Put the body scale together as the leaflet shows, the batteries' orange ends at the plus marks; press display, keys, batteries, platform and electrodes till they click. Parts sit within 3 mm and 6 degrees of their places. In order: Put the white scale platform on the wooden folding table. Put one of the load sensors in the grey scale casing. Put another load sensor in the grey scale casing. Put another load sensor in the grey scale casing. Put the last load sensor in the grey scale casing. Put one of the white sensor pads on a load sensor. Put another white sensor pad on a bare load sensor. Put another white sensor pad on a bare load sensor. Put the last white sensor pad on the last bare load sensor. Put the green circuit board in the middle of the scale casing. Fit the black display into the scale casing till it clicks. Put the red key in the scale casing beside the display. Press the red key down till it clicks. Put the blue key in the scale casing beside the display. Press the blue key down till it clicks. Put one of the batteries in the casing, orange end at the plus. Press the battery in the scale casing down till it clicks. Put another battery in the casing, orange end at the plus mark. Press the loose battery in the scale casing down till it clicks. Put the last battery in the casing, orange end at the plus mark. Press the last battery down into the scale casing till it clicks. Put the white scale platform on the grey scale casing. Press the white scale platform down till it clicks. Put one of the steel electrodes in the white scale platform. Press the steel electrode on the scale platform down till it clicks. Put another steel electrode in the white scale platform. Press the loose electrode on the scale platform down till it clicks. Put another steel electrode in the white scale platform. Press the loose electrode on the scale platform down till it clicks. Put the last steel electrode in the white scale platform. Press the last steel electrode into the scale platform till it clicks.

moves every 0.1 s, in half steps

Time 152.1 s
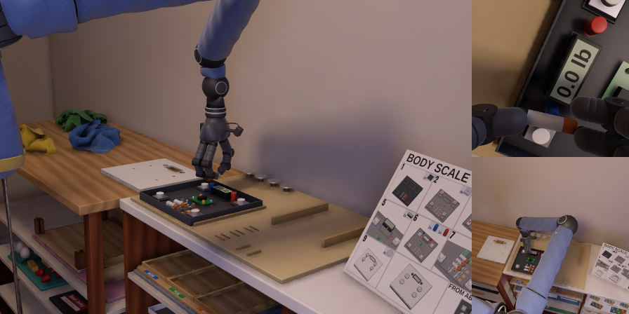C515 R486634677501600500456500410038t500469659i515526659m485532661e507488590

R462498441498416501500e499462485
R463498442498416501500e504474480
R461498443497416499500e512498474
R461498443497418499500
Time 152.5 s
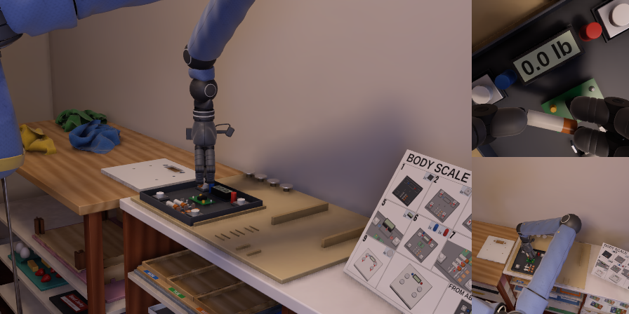C515 R479634665501600500516499401038t500469659i515526659m485532661e508482585

R463498442497416499500e513502471
R461496443496416500500e515508471
R463500447496424502500e508502480
R473508464498446501500e502500495
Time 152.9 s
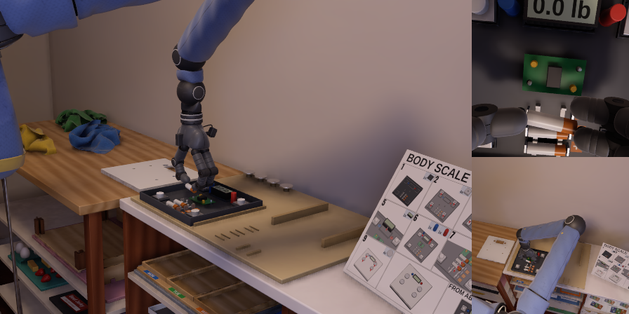C515 R472634654502600499567498426038t500469659i515526659m485532661e510481579

R484518481498470501500
R491516491498486501500
hold
hold
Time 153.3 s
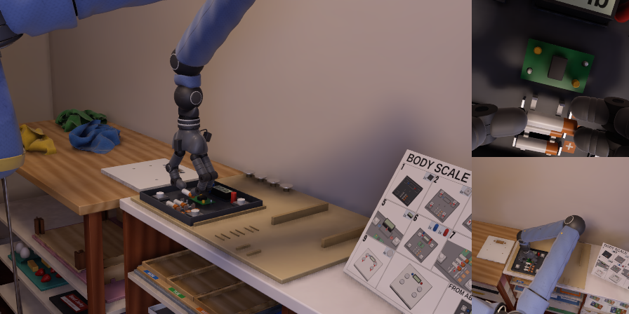C515 R470637652501600498574498433038t500469659i515526659m485532661e510482580

hold
R493512504504498494500e508532498
R490524507505498488500e514558497
R493528504505498491500e511550499
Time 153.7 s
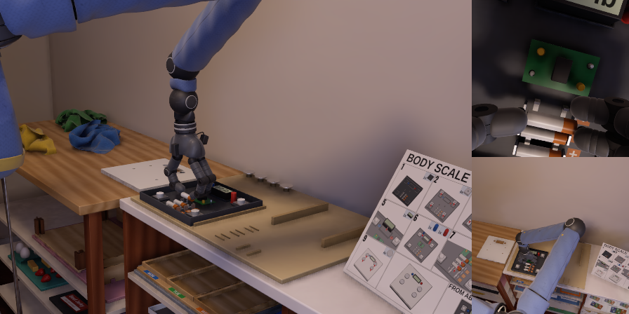C515 R470641653506600501575496433038t500469659i515526659m485532661e512488580

R496520502t500503499m500495499
R496510500t500501500m500498500
Rt500499500i500501500m500501500
Rt500498500i500503500m500503500
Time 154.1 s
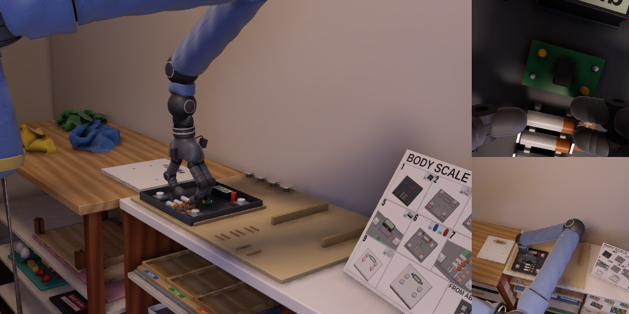C515 R470643653507600502575496434038t500468659i515526659m485532661e512491580

Rt500496500i500504500m500504501
Rt500496500i500504500m500505503
Ri500505501m500501500
Ri500505501m500499498
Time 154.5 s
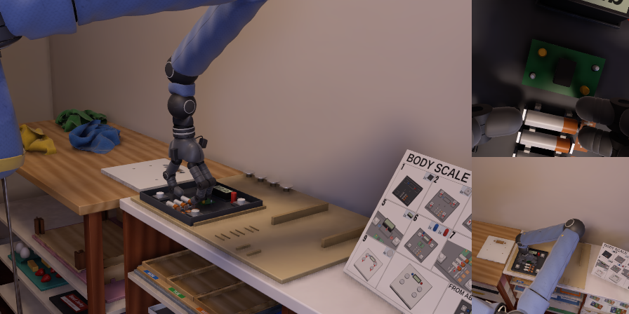C515 R470643653507600502575496434047t500464659i515532659m485536662e512491580

hold
hold
R503486488500508496500
R510476475499518494500
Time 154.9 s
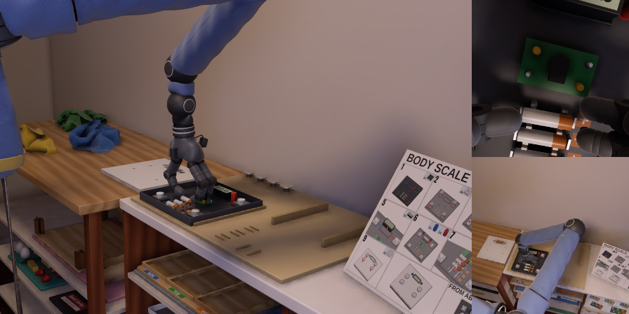C515 R470641651509600501572495431049t500463659i515534660m485535660e512490580

R515480466496526493500
R516492461496528491500t500503499
R510502475496518493500e505514493
R503510492e508530494
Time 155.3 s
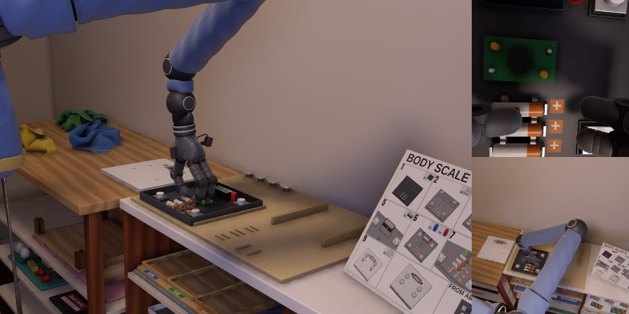C515 R473640645513599498561491421048t500464659i515534660m485535660e513489577

R498518501e510540493
R498520501e508538494
R497524499e504536500
R498524496e502528504
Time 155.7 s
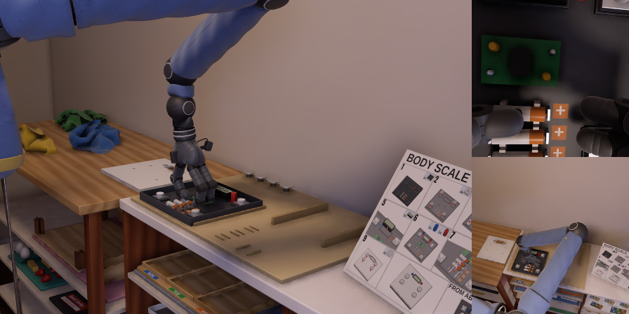C515 R473643645513599498560491421046t500466656i515534660m485535660e515496576

R500522496t500498503e502522504
R500518496
Rt500496506
hold
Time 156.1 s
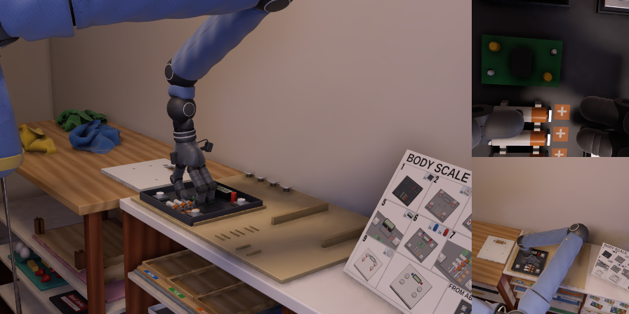C515 R473644646512599500561492421045t500466655i515534660m485535660e515497574

R500512496t500495507
R498488496494502496500t500495508
R495462504495506498500t500495508
R479448535499518498500t500496505
